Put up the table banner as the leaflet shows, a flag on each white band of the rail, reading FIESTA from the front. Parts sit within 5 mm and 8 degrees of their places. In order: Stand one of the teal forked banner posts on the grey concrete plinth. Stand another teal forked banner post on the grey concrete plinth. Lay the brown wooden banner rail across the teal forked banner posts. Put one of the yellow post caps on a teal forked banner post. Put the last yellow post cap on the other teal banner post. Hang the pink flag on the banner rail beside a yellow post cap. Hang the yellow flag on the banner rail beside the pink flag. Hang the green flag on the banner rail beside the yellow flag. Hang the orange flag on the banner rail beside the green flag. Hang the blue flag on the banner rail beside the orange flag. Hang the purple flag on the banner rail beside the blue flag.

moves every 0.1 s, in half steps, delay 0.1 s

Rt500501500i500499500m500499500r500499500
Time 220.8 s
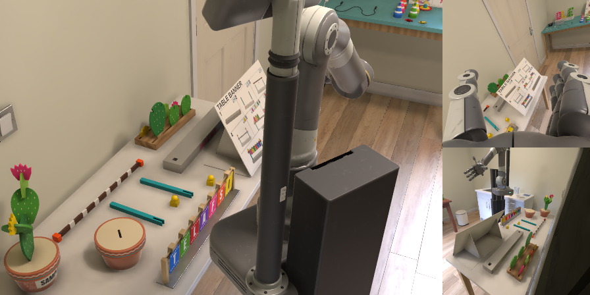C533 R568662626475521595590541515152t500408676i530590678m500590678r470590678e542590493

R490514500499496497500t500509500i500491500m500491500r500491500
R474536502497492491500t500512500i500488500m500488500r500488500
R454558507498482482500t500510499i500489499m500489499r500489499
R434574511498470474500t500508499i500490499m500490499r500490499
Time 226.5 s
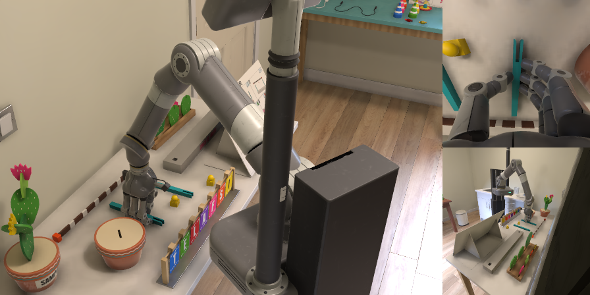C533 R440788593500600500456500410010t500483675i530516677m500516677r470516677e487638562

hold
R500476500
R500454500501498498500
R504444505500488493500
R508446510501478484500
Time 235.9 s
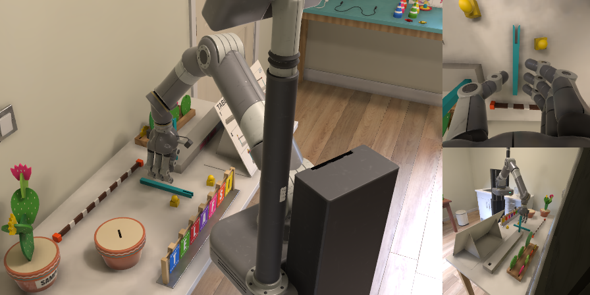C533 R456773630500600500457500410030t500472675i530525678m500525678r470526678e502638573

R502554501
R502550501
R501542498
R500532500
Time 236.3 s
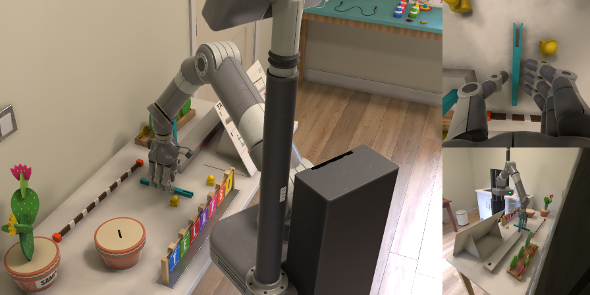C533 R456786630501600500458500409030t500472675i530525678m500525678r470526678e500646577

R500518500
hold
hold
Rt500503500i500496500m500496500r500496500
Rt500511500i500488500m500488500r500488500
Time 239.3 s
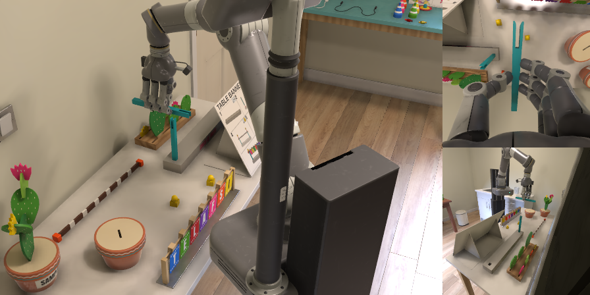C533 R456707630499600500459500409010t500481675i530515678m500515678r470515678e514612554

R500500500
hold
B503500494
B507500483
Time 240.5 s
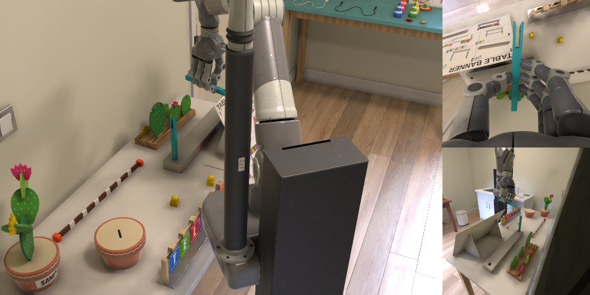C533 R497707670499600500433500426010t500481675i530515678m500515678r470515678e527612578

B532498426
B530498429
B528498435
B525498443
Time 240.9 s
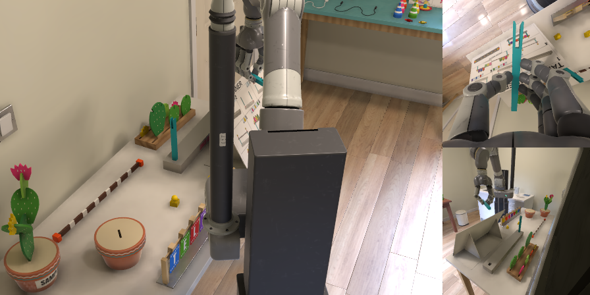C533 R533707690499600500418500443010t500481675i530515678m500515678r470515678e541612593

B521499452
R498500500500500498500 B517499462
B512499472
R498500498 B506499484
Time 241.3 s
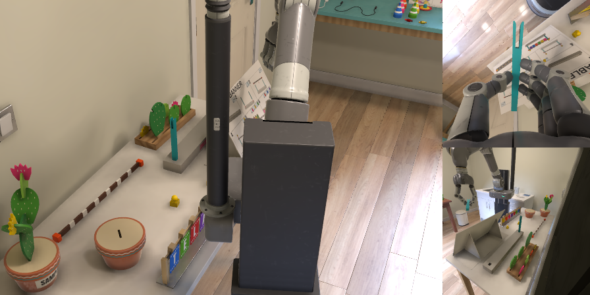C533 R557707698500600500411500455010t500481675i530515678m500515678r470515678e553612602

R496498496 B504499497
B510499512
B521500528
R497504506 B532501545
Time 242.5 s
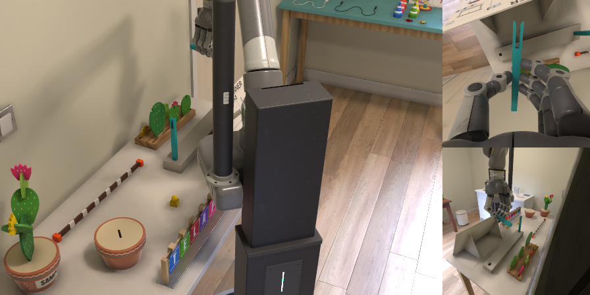C533 R489707736500600500433500425010t500481675i530515678m500515678r470515678e523612644

R504498499 B512501515
R507498498
hold
hold
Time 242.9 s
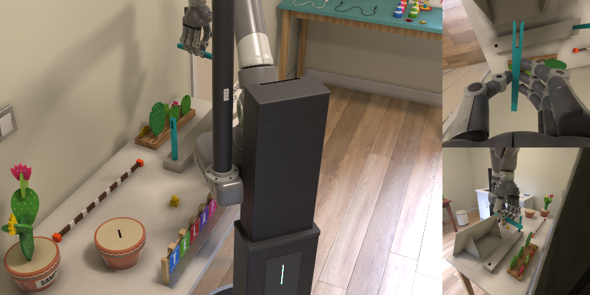C533 R481707738500600500437500423010t500481675i530515678m500515678r470515678e517612649

R499500502
hold
hold
hold
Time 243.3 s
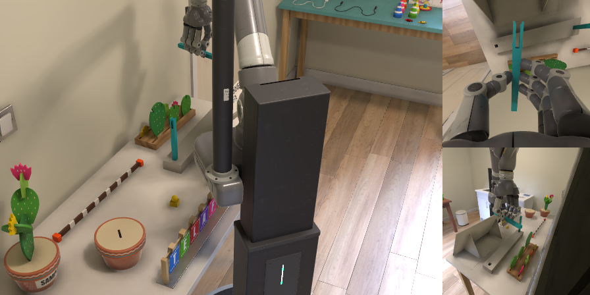C533 R482707738500600500436500423010t500481675i530515678m500515678r470515678e517612649

hold
R503508486498494499500
R507516475497486497500
R508516477494470492500
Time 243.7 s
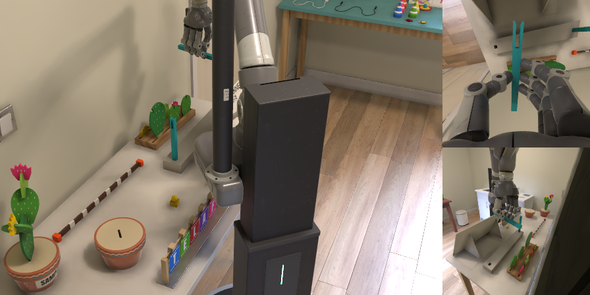C533 R482708736501600499439500421010t500481675i530515678m500515678r470515678e517612649

R505514485493456485500
R501514492492444480500
R502514494491438476500
R503514497493438470500
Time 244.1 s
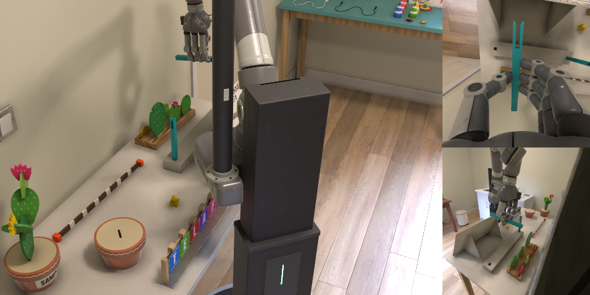C533 R484712732516599497478500402010t500481675i530515678m500515678r470515678e514614650

R503514499496440469500
R504512501500448470500e497508509
R506512502503456473500e528512522
R509514505508458471500e533514522
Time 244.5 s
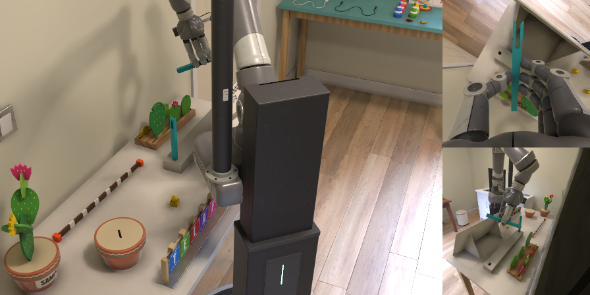C533 R485714733536593505515500401010t500481675i530515678m500515678r470515678e511615651

R508516507512452466500e520510515
R504516508516448461500e499500502
R508520509521450458500e479494488
R513526513527450458500
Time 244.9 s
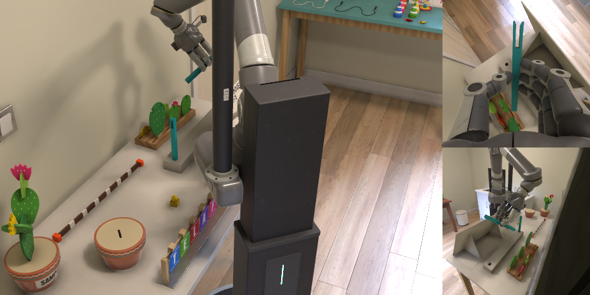C533 R487718735552580530550500413010t500481675i530515678m500515678r470515678e516617655

R516530516533454459500
R518532517539460460500
R518534521543464462500
R521540526544468464500e438548525
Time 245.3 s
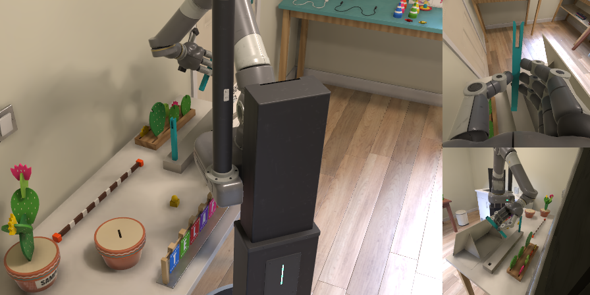C533 R491723740557549566576500435010t500481675i530515678m500515678r470515678e507617652

R526546530547472468500e430572537
R526550530544478471500
R522550529538484477500e412598527
R522554529529490484500e413596514
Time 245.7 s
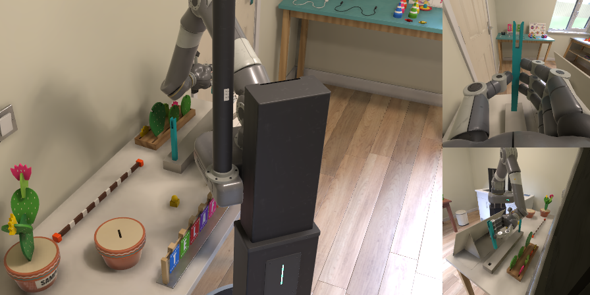C533 R495733747549512586587499451010t500481675i530515678m500515678r470515678e493632659

R524564529517496493500e430592512
R521570524e448582510
R516568514503500499500e465570509
R509548505
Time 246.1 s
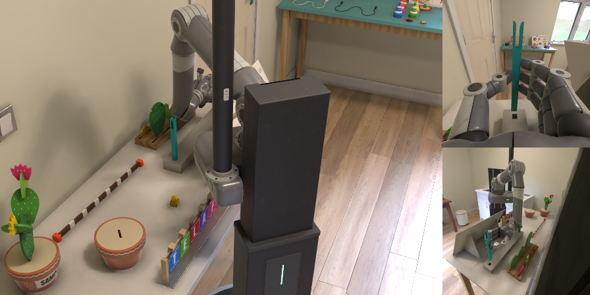C533 R499747753546500589589500454010t500481675i530515678m500515678r470515678e478651662

R504522499
hold
hold
hold
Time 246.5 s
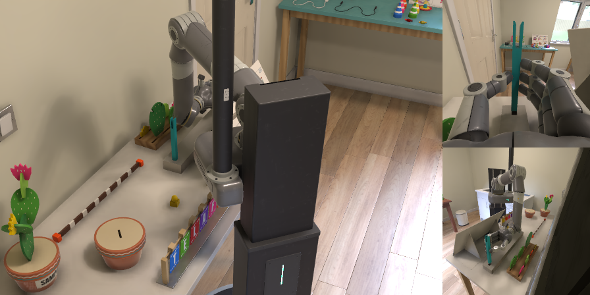C533 R500752753546500589589500454010t500481675i530515678m500515678r470515678e475658663

R502500501
R502502501
R502506501
R502510501
R503512499
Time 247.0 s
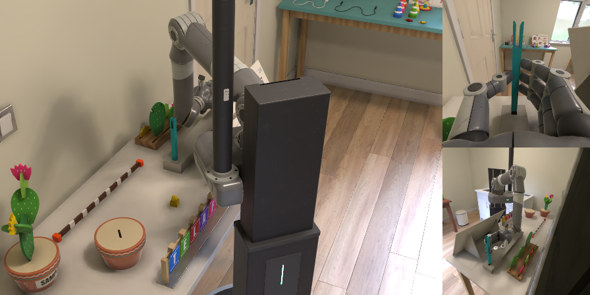C533 R500753753546500589589500454010t500481675i530515678m500515678r470515678e475658663

R501512498
R500510500
R500510500
R500510500
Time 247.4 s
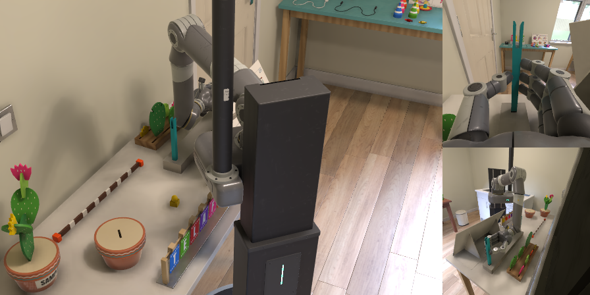C533 R500755753546500589589500454010t500481675i530515678m500515678r470515678e475661664

R500510500
R500512500
R500512500
R500510500
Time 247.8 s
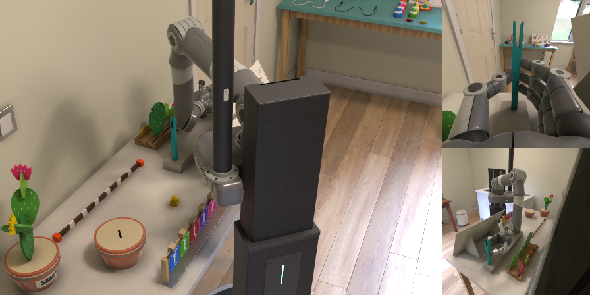C533 R500758753546500589589500454010t500481675i530515678m500515678r470515678e474664664

R500510500
R500510500
R500512500
R501512498
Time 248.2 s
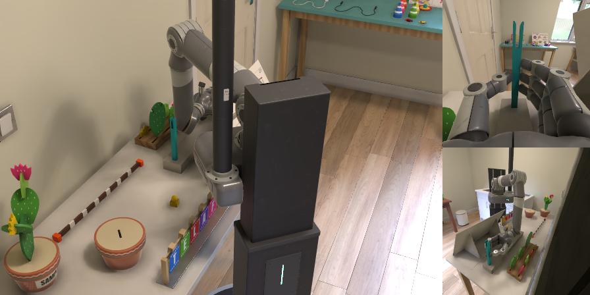C533 R500761753546500589589500454010t500481675i530515678m500515678r470515678e473666665

R501510498
R500510500
R500512500
R500510500
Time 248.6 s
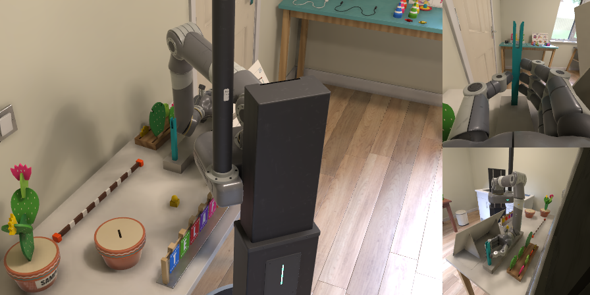C533 R500763753546500589589500454010t500481675i530515678m500515678r470515678e473668665

R500506500
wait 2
Rt500510496i500494498m500494498r500494498
Rt500501500i500499500m500499500r500499500
Rt500499500i500501500m500501500r500501500
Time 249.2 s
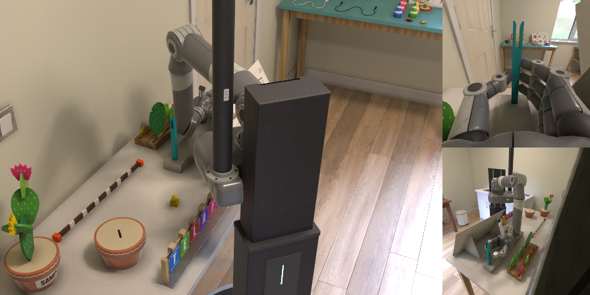C533 R500764753546500589589500454011t500481675i530515678m500515678r470515678e473669665

Rt500498500i500503500m500503500r500503500
Rt500497500i500504500m500504500r500504500
Rt500495500i500507500m500506500r500506500
Rm500505500
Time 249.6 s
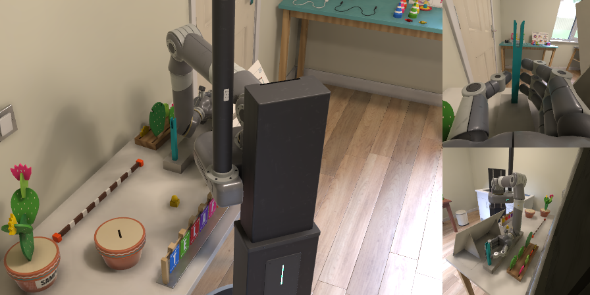C533 R500764753546500589589500454019t500477676i530520678m500520678r470520678e473669665

hold
Rt500499500m500502500r500502500
hold
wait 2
R490500480
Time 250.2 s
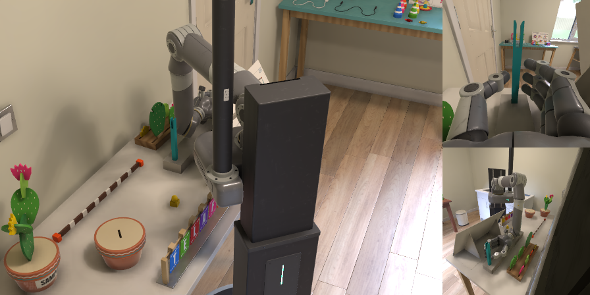C533 R500764753546500589589500454026t500474676i530524678m500523678r470524678e473669665

R479498461i500499500
R472492465499500502500t500503499i500498499m500498499r500498499
R471482480496502505500t500502500i500498500m500498500r500498500
R471466492489508509500t500503499i500498499m500498499
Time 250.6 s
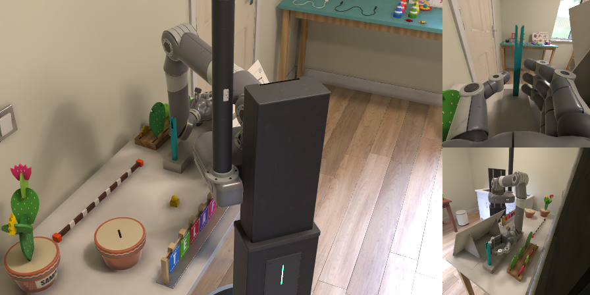C533 R496763747546501589589501454024t500475675i530523678m500523678r470523678e470667662

R470452494480512514500t500507498i500496499m500496499r500496499
R467446480471518524500t500501500i500499500m500499500r500499500
R460444463461524529500t500498501i500501501m500501501e572380487
R445448439453524532500e579386480
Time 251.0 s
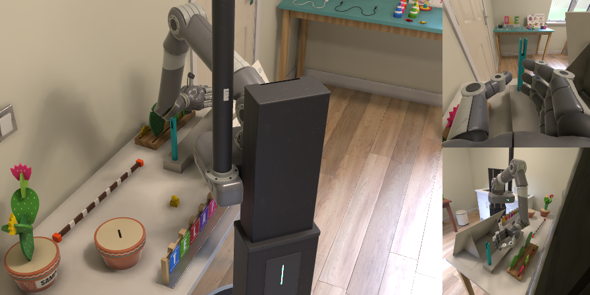C533 R487752741555528579581503442019t500478675i530521678m500521678r470521678e480643659

R433458418452520536500r500501500e572402476
R426470407457516534500e559424476
R427480405460510531500
R427490403463506528500
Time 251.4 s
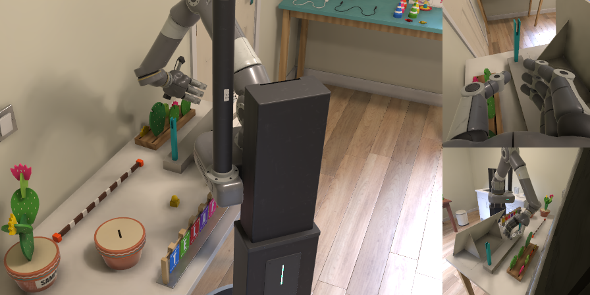C533 R472745721551564557574501433022t500476676i530521678m500522678r470521678e493625653

R430496402468504525500
R431500398471502524500
R431502398473498523500e519484494
R431504398476496519500e514490496
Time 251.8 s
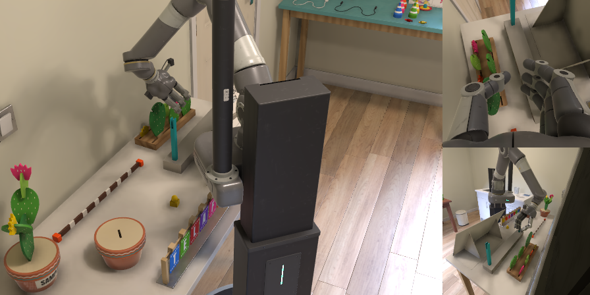C533 R458745701540581543573500432022t500476676i530521678m500522678r470522678e496620650

R433508399477496518500
R432510396477494518500
R434512395480492516500
R436514396482490515500
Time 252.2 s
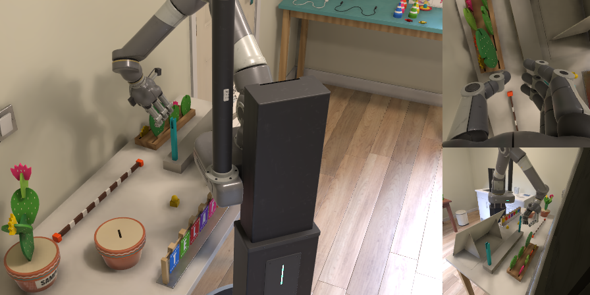C533 R442747678527591530576499435022t500476676i530521678m500522678r470522678e498618648

R435516395482490515500
R434520395480490514500e482518511
R436522396483490513500e476524513
R436526396483488511500
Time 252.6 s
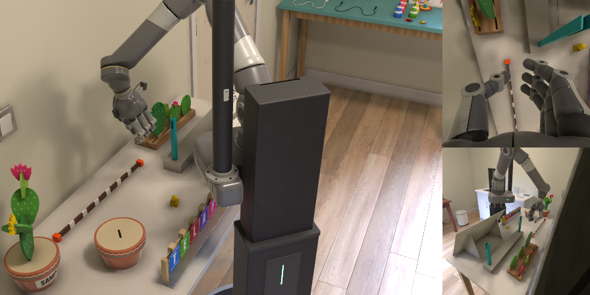C533 R428750654515597520581499442022t500476676i530521678m500522678r470522678e494619648

R436532398483486511500
R437538400485488512500
R438546405486488510500
R439558413486490510500
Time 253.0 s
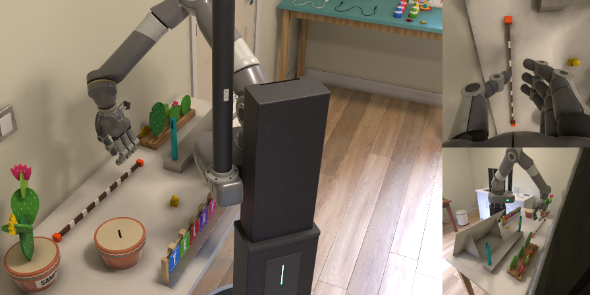C533 R414758631506599511587500450022t500476676i530521678m500522678r470522678e485626649

R441568425486492510500
R454568450487494506500
R469560474490498503500e468558514
R484538490494500504500e485538514
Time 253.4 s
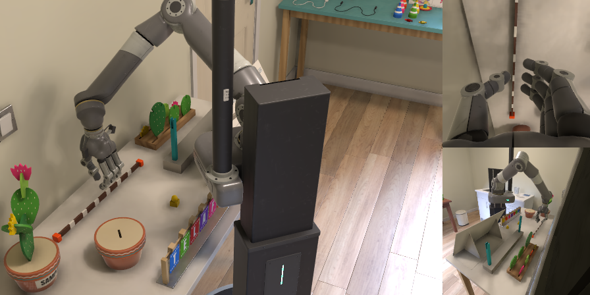C533 R402772617502600502589499455022t500476676i530521678m500522678r470522678e472639649

R496516499
R502502501
hold
hold
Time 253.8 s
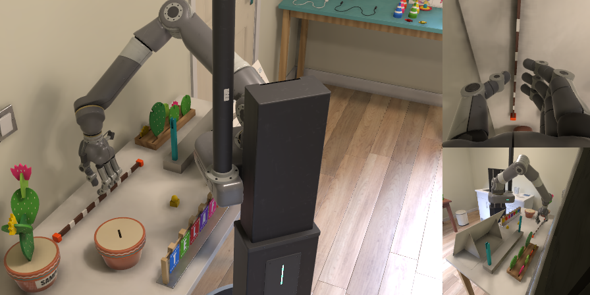C533 R401775616500600500589500455022t500476676i530521678m500522678r470522678e470644651

hold
R500528500
R500554500
R500558500
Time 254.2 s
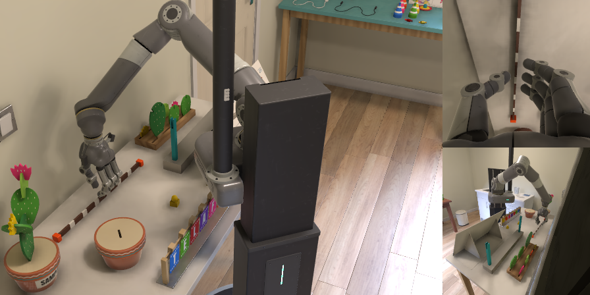C533 R401781616500600500589500455022t500476676i530521678m500522678r470522678e467648651

R500546500
R502524501
hold
R500500500
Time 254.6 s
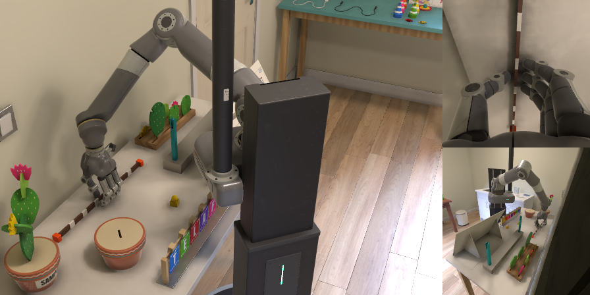C533 R401788616500600500589500454022t500476676i530521678m500522678r470522678e465652651

Rt500503500i500496500m500496500r500497500
Rt500504500i500495500m500495500r500496500
Rt500504500i500495500m500495500r500496500
Rt500504500i500495500m500495500r500496500
Rt500504500i500495500m500495500r500496500
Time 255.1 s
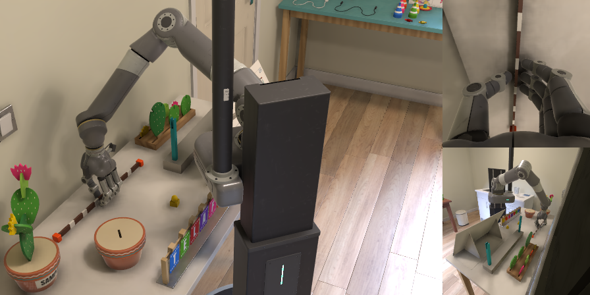C533 R401788616500600500589500455015t500479676i530517678m500517678r470518678e465652651

Rt500504500i500494500m500495500r500496500
Rt500504500i500494500m500494500r500496500
Rt500504501i500494500m500494500r500496501
Rt500499500i500499499r500496500
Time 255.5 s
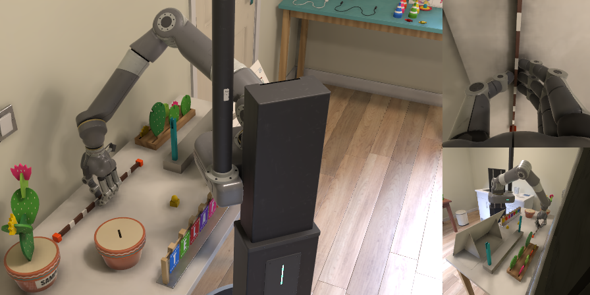C533 R401788616500600500589500455005t500484676i530511679m500512678r470514678e465652651

Rt500499500i500500499m500500499r500495500
Rt500505498i500496498m500496498r500498499
Rt500514495i500492498m500493497r500496498
Rt500520491i500489496m500490496r500492496
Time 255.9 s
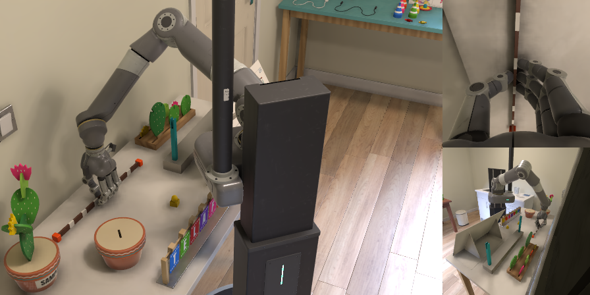C533 R401788616500600500589500455004t500483676i530510678m500510678r470510678e465652651

Rt500521490i500488495m500489495r500491495
Rr500491496
hold
Rm500489496
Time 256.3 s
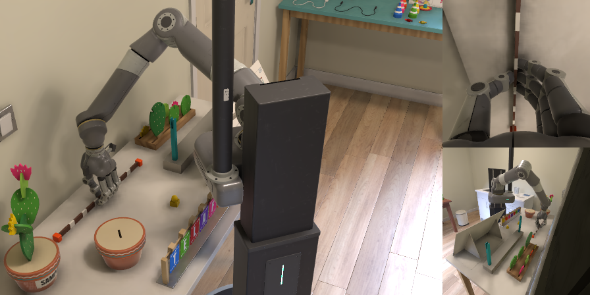C533 R401788616500600500589500454000t500485675i530509678m500509678r470510677e465652651

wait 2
R500478500
R503454499
R507436492500504500500
R512426483499510497500e527456496
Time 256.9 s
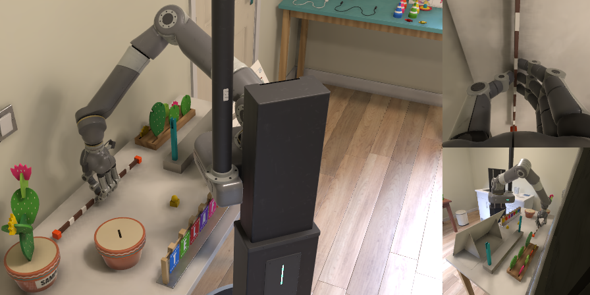C533 R401781616500600500589500454000t500485675i530508678m500509678r470510678e468645650

R524412481500518494500e533444490
R538398481501526490500e539430479
R553396495507538486500e544424475
R563406513510548482500
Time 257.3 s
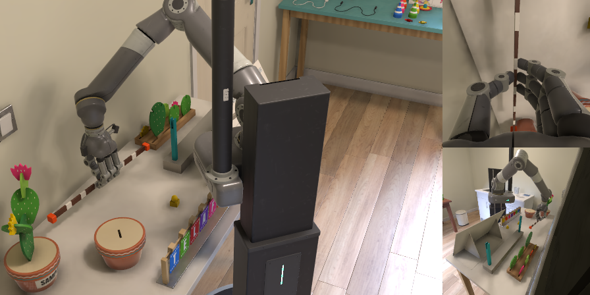C533 R406763612503600500582498443000t500485675i530508678m500509678r470510678e475635648

R571418535511556480500
R575430551512562479500
R577438565512566479500
R577446573511568480500
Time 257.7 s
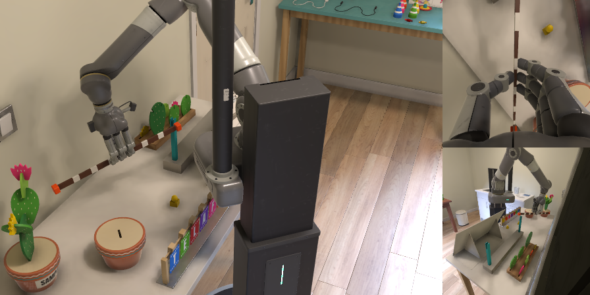C533 R424743621519598505546495411000t500486675i530508678m500509678r470510678e489617642

R576450581510568482500
R575452585510568484500
R573454589511568487500
R573456590511568491500
